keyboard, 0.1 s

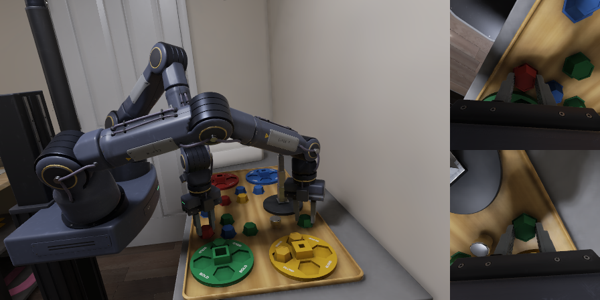R 199 454 712, 0 100 0, 91 0 -42, 35. L -107 451 699, 0 100 0, 84 0 55, 35. Base. Camera 1289, -3 29 96, 99 10 0

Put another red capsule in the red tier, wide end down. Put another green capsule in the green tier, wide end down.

R> a6 r12 s3 e1 x6 L> d1 r10 w15 x5
